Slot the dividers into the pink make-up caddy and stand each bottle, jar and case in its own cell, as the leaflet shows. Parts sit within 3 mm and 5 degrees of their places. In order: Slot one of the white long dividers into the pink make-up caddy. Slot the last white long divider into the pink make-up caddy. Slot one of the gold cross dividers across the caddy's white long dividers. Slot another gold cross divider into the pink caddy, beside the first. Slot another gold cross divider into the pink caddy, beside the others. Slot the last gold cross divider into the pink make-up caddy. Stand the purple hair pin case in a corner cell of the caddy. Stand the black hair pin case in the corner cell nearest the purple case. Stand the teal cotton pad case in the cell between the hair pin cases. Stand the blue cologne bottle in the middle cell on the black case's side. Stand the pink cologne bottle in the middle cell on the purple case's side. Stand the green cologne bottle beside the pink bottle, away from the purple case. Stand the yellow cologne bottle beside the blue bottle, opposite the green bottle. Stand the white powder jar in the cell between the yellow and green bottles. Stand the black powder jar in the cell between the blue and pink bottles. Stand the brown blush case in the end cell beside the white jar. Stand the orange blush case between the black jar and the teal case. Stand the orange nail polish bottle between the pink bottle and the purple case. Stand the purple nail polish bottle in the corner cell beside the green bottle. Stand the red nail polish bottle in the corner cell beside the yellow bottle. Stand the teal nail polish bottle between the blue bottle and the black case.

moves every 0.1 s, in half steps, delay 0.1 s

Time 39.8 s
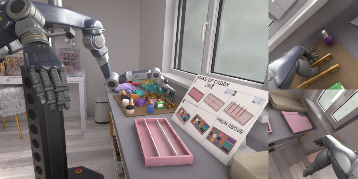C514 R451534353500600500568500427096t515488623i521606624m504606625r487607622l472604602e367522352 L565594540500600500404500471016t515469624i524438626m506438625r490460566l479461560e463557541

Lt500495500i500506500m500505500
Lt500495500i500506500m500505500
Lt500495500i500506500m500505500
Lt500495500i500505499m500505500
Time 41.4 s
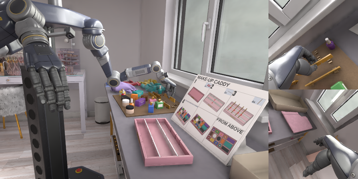C514 R451534353500600500568500427096t515488623i521606624m504606625r487607622l472604602e367522352 L565582538500600500403500474000t515461624i524447626m506446625r491459558l479460553e466555544

L461474414498534501500e487508493
L455488397498540501500e483512488
L453496389497544499500r500498499l500499499e483516484
L451500386497546499500e487514482
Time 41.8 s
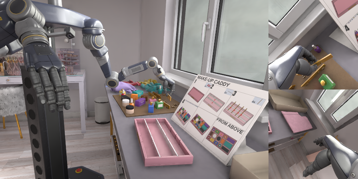C514 R451534353500600500568500427096t515488623i521606624m504606625r487607622l472604602e367522352 L557575520500600499400500498000t515461624i524447626m506446625r490459556l478459552e463556542

L451500386498546501500e494510483
L457502383498546501500e505506484
L463504382497546499500e516500487
L468504382497546499500e527494491
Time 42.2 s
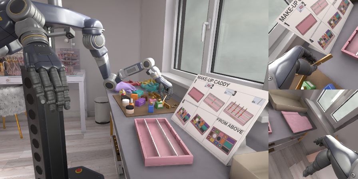C514 R451534353500600500568500427096t515488623i521606624m504606625r487607622l472604602e367522352 L547576494500600498406500533000t515461624i524447626m506446625r490457556l478458551e462559538

L470506383499546498500e539490489
L474506381499546498500e546488486
L473506379497546499500e555482481
L473506379497544499500e559478475
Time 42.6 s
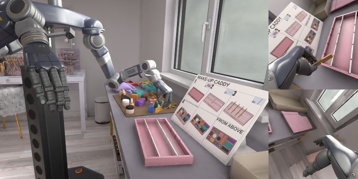C514 R451534353500600500568500427096t515488623i521606624m504606625r487607622l472604602e367522352 L540577467500600498424501565000t515461624i524447626m506446625r490457556l478458551e470557535

L474506381496544497500e563476466
L476506380496546497500e565472456
L476506380496546497500e564468445
L474506381496544497500e559466435
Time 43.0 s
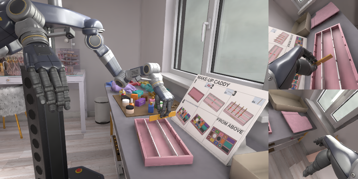C514 R451534353500600500568500427096t515488623i521606624m504606625r487607622l472604602e367522352 L534579439500600497451502587000t515461624i524447626m506446625r490457556l478458551e484551528

L475508387496542497500e551466427
L480510407497534499500e537470432
L486512428497526499500e525478443
L491512455496518497500
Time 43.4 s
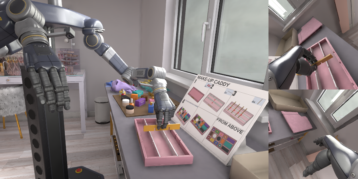C514 R451534352500600500568500427096t515488623i521606624m504606625r487607622l472604602e367522352 L529581415500600497481503598000t515461624i524447626m506446625r490457556l478458551e496544513

L496510479497508499500
L500506496
L500500500499500498500
hold
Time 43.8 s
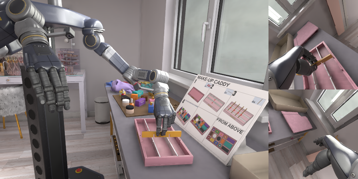C514 R450534353500600500568500427096t515488623i521606624m504606625r487607622l472604602e367522352 L527584408500600496489504599000t515461624i524447626m506446625r490457556l478458551e497542507

hold
hold
hold
L500500504
hold
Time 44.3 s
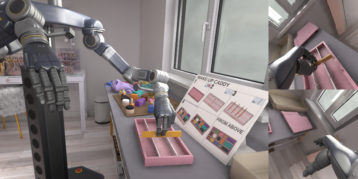C514 R450534353500600500568500427096t515488623i521606624m504606625r487607622l472604602e367522352 L527584408501600496489504599000t515461624i524447626m506446625r490457556l478458551e497542507

hold
L499498503
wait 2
L497504504499498498500
L496510502499496494500
L496510502499496494500
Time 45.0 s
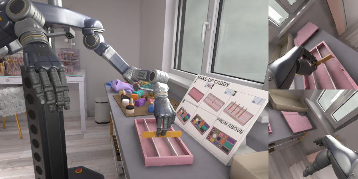C514 R451534353500600500568500427096t515488623i521606624m504606625r487607622l472604602e367522352 L527584408501600495489505599000t515461624i524447626m506446625r490457556l478458551e497543508

L496508502498498496500
L499506503
L500504504499500498500
L500502504
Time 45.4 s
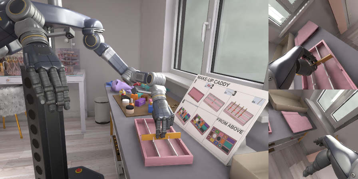C514 R450534353500600500568500427096t515488623i521606624m504606625r487607622l472604602e367522352 L527586408504600495487506599000t515461624i524447626m506446625r490457556l478458551e495544508

L498502505t501489496
L499502503
L499502498
L498500496
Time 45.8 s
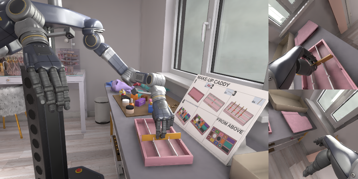C514 R450534353500600500568500427096t515488623i521606624m504606625r487607622l472604602e367522352 L527587408505600494487506599000t514461624i524447626m506446625r490457556l478458551e495545509

L499500498
L498502501501500502500
L496502504500500504500
L496502506
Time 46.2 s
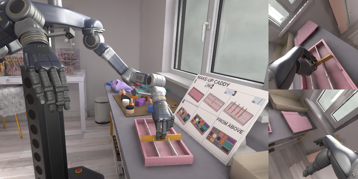C514 R450534353500600500568500427096t515488623i521606624m504606625r487607622l472604602e367522352 L527588408504600495487506599000t514461624i524447626m506446625r490457556l478458551e495545508

L498502505499500503500
L499502503
L498504501499500503500
L500504500
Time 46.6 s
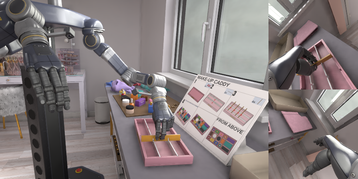C514 R450534353500600500568500427096t515488623i521606624m504606625r487607622l472604602e367522352 L527588408502600494487506599000t514461624i524447626m506446625r490457556l478458551e495545508

L502502499501500502500
L501502502
L500504504
hold
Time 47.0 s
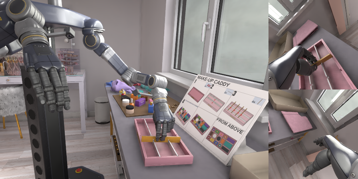C514 R451534353500600500568500427096t515488623i521606624m504606625r487607622l472604602e367522352 L527590408501600495487505599000t514461624i524447626m506446625r490457556l478458551e495545508

hold
L499500503
hold
hold
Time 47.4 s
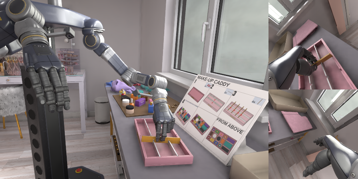C514 R450534352500600500568500427096t515488623i521606624m504606625r487607622l472604602e367522352 L527590408501600495487505599000t514461624i524447626m506446625r490457556l478458551e495545508

L499496503
L501492502501500497500
L503488501500502496500
L503488501500502496500
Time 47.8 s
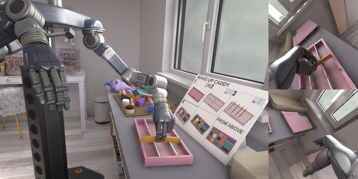C514 R450534353500600500568500427096t515488623i521606624m504606625r487607622l472604602e367522352 L527589408501600495487505599000t514461624i524447626m506446625r490457556l478458551e495545508

L501494502502500495500
L499500503501500493500
L499502503
L500502504500500496500
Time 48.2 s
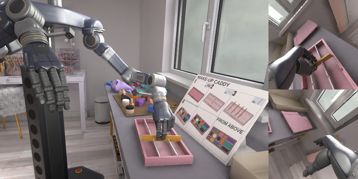C514 R450534353500600500568500427096t515488623i521606624m504606625r487607622l472604602e367522352 L528588408505600496488505599000t515461624i524447625m506446625r490457556l478458551e495545508

L499502503
L498502501501500497500
L500504500501500497500
L499504498
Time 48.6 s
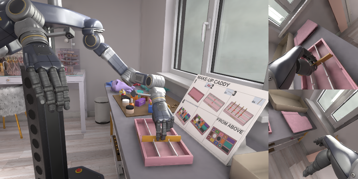C514 R450534353500600500568500427096t515488623i521606624m504606625r487607622l472604602e367522352 L527589408508600496488505599000t515461624i524447626m506446625r490457556l478458551e495545508

L498504501499500498500
L497504504
hold
L499500503
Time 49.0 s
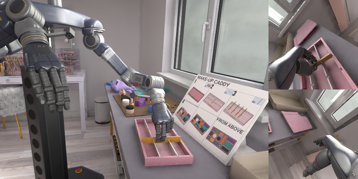C514 R450534353500600500568500427096t515488623i521606624m504606625r487607622l472604602e367522352 L527590408508600496488505599000t515461624i524447626m506446625r490457556l478458551e494546508

hold
hold
L499500503
L499504503498500501500
L499508503
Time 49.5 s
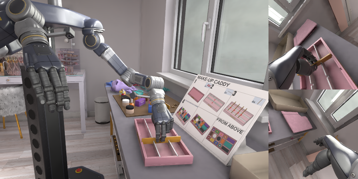C514 R450534353500600500568500427096t515488623i521606624m504606625r487607622l472604602e367522352 L527591408508600495488506599000t515461624i524447626m506446625r490457556l478458551e494546508

L500510504496500500500
L500512504494500501500
L500512504
L499508503498500501500
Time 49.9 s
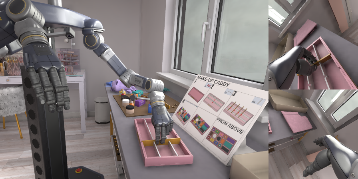C514 R450534353500600500568500427096t515488623i521606624m504606625r487607622l472604602e367522352 L527594408508599493488508599000t515461624i524447626m506446625r490457556l478458551e492548509

L499504503498500501500
L499502503
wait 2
Lt501495499i499504499m500503499
Lt501500500i500501500m500501500
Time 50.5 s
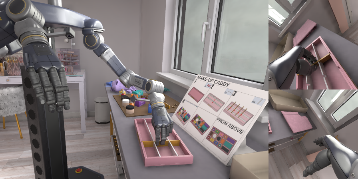C514 R450534353500600500568500427096t515488623i521606624m504606625r487607622l472604602e367522352 L527594408507599492488509599001t515462624i524446626m506446625r490457556l478458551e492548509

Lt500501500i500499500m500499500
Lt500503500i500497500m500497500
Lt500504500i500496500m500496500
Lt500506500i500492500m500494500r500501502l500501501
Lt500504500r500503503l500501503
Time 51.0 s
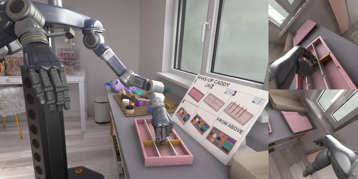C514 R451534353500600500568500427096t515488623i521606624m504606625r487607622l472604602e367522352 L527595408507599492488509599008t515465624i524443626m506442625r490457556l478458551e492548509

Li500496500m500497500r500501505l500501503
Lr500501504l501501506
hold
L498492501r500500502l501501504
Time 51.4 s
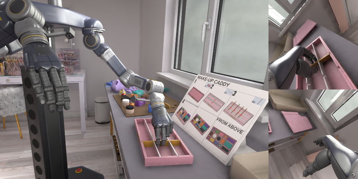C514 R450534353500600500568500427096t515488623i521606624m504606625r487607622l472604602e367522352 L527595408507599492488509599015t515468624i524437626m506438625r490459561l478460556e491548509

L498482501r500500502e510490502
L499466507r500500502
L501452515500496500500r500500502
L502446535499490503500r500500502
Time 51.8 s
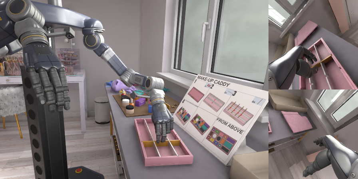C514 R451534352500600500568500427096t515488623i521606624m504606625r487607622l472604602e367522352 L527589409507599492487509599016t515468624i524437626m506438625r490459564l479461559e493547510

L503452563499484503500r500500502
L505466589499478503500
L506480614500472504500e448530571
L506490627500468504500e432532570
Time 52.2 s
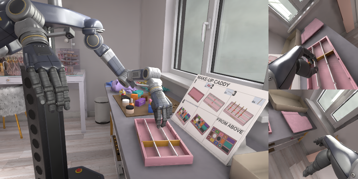C514 R450534353500600500568500427096t515488623i521606624m504606625r487607622l472604602e367522352 L528580424507599492473510596016t515468624i524437626m506438625r490459566l479461559e489549520

L507494631500466504500e421534560
L507496631500466504500e415532545
L507496631503466505500
L506496631503466505500
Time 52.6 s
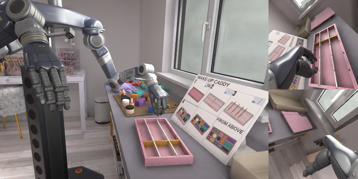C514 R450534353500600500568500427096t515488623i521606624m504606625r487607622l472604602e367522352 L530578453506600492449510585016t515468624i524437626m506438625r490459566l479461559e471557534

L506494631502466504500
L507494631502466504500e434514502
L507496631503466505500e447508502
L508498632503466505500e459506498
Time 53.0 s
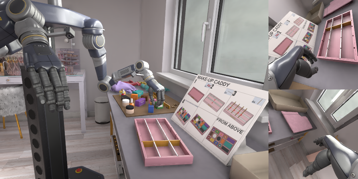C514 R450534353500600500568500427096t515488623i521606624m504606625r487607622l472604602e367522352 L532577482505600494428508569016t515468624i524437626m506438625r490459566l479461559e452562535

L512498631502466504500e471510483
L516498631502464504500e487512469
L516500631502464504500e503506479
L518502630502466504500e512500496
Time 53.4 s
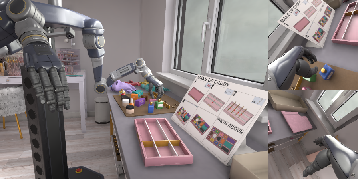C514 R451534353500600500568500427096t515488623i521606624m504606625r487607622l472604602e367522352 L535576511504600496411505546016t515468624i524437626m506438625r490459566l479461559e445565531

L520502629502466504500e519494515
L522500628502466504500
L522500628501466502500
L523500630501466502500
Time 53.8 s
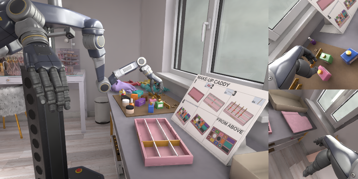C514 R451534353500600500568500427096t515488623i521606624m504606625r487607622l472604602e368522352 L540577540502600497402502522016t515468624i524437626m506438625r490459566l479461559e449564534

L522498628503464501500
L522498628503464501500e519474546
L520500629503466501500e521468550
L519504622503468501500
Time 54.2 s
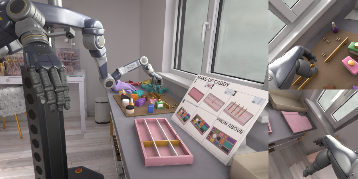C514 R451534353500600500568500427096t515488623i521606624m504606625r487607622l472604602e367522352 L546577572501600498400501491016t515468624i524437626m506438625r490459566l479461559e455556547

L518512607503470501500
L514522585503476501500
L509532558503484501500
L505534531502490499500
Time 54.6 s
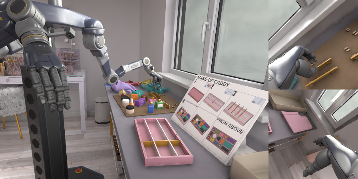C514 R451534353500600500568500427096t515488623i521606624m504606625r487607622l472604602e367522352 L550581592500600499404499473016t515468624i524437626m506438625r490459566l479461559e459552552

L501530511502496499500
L498520501
hold
hold
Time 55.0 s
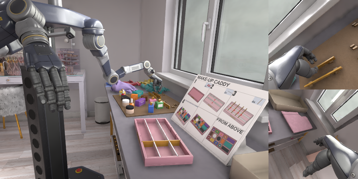C514 R451534353500600500568500427096t515488623i521606624m504606625r487607622l472604602e367522352 L550586593500600499404500472016t515468624i524437626m506438625r490459566l479461559e459552551

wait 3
L497498499
hold
L497498499
hold
hold
L499508498
L499518498
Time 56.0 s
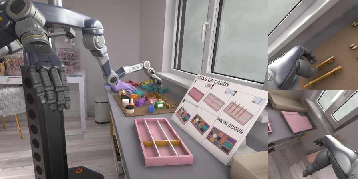C514 R451534353500600500568500427096t515488623i521606624m504606625r487607622l472604602e367522352 L550586593500600500404500472016t515468624i524437626m506438625r490459566l479461559e459553551

L500528500
L498532501
L497528499502500499500
L499518498
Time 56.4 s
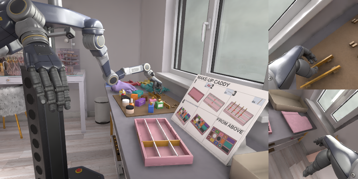C514 R451534353500600500568500427096t515488623i521606624m504606625r487607622l472604602e367522352 L550592593500600500404500472016t515468624i524437626m506438625r490459566l479461559e459554549

hold
L497500499
hold
hold
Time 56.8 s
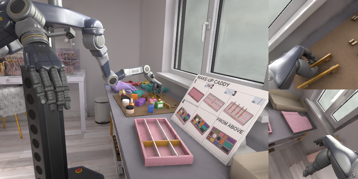C514 R451534353500600500568500427096t515488623i521606624m504606625r487607622l472604602e367522352 L550594593500600500404500472016t515468624i524437626m506438625r490459566l479461559e458554549

Lt500497500i500506499m500504500
Lt500496501i500507500m500505500
Lt500496500m500505500
Lt500495500i499506500m500505500
Lt500494500i499506500m500505500
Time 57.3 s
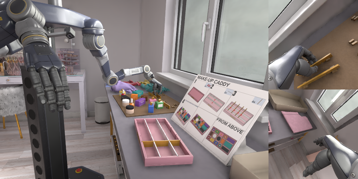C514 R451534353500600500568500427096t515488623i521606624m504606625r487607622l472604602e367522352 L550594593500600500404500472007t515465625i524444626m506443626r490459566l479461559e458554549

Lm500505500
Lt501497499i500504499m500501499
Lt501492496i499505497m500503497r500500499l500500499
Lt502487494i498507496m500505496r500500497l500500497
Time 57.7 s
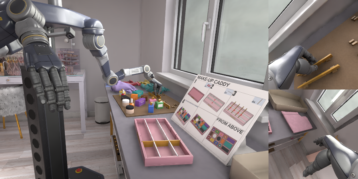C514 R451534353500600500568500427096t515488623i521606624m504606625r487607622l472604602e367522352 L550594593500600500404500472001t515463625i524447627m506446626r490459566l479461559e458554549

Ll501500497
Lt501488496i498508497r500500497
L498488501r500500497l501499498
L498474501l500500498
